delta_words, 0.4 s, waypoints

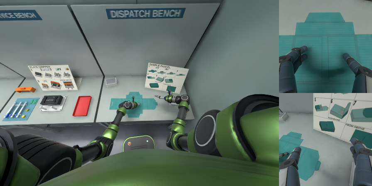R 235 826 463, -32 61 72, 93 6 36, 126, tips 0 -75 146, 12 74 147, -12 74 147. L -61 947 417, 0 84 54, 99 5 -9, 93, tips 0 55 146, 12 -54 147, -12 -56 147. Base. Camera 968, 0 87 50, 100 0 0

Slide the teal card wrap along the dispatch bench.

R right 0 tipaway 0 L right 12 down 6 near 75 tipnear 1 ccw 1 open 1t500501499i500500500m500502501
